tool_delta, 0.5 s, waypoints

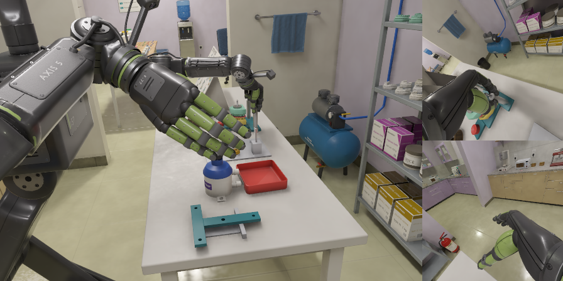R 8 169 444, 70 66 28, 36 0 -93, 96, tips 15 -12 123, 21 106 124, 4 106 125, -13 107 122, -28 104 102. L 152 403 1181, 1 100 6, -47 6 -88, 8, tips 11 -34 124, 23 -53 125, 9 -61 126, -10 -42 62, -21 -40 56. Base. Camera 497, -2 41 91, 100 6 0

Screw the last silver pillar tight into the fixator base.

R500499500t500500500i500500500r500500500 L498500500500500500508t502505500i507498501m498495500r500500499l500500499 B500501500
